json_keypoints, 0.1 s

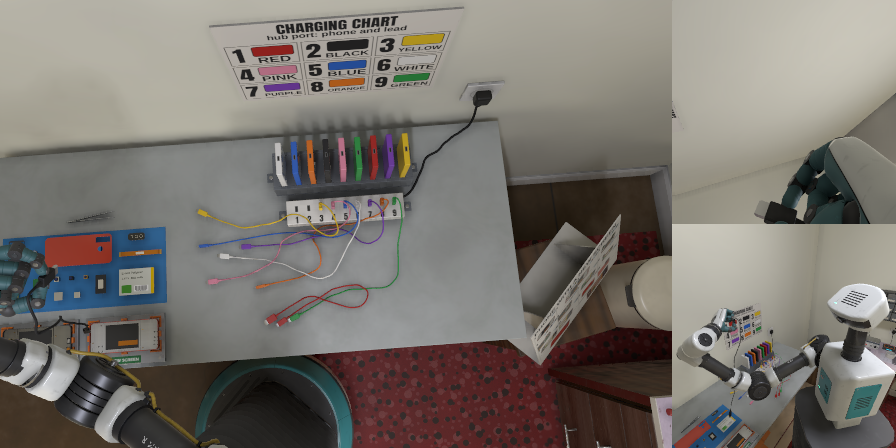R 395 -273 1438, -68 -63 -38, 28 -70 66, 4, tips 18 34 106, 18 61 108, 7 45 65, -10 42 58, -22 41 53. Base. Camera 84 -477 2091, 11 -12 -99, -77 -64 -1
{"arm": {"points": [476.6, -197.7, 1483.3, 391.4, -264.6, 1430.4, 398.2, -281.5, 1446.2], "thumb": [18.2, 33.6, 106.3], "index": [17.9, 60.7, 108.3], "middle": [6.7, 44.6, 64.9], "ring": [-9.9, 41.9, 58.3], "little": [-22.0, 40.8, 52.8]}, "base": [0.0, 0.0, 0.000]}

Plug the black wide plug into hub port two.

{"arm": {"points": [480.3, -191.6, 1483.0, 395.6, -260.3, 1431.9, 401.3, -274.2, 1445.0], "thumb": [18.2, 36.7, 105.1], "index": [18.0, 57.6, 106.9], "middle": [6.7, 44.6, 64.5], "ring": [-10.0, 42.0, 58.3], "little": [-21.8, 41.3, 52.4]}, "base": [-0.3, -0.4, 0.000]}
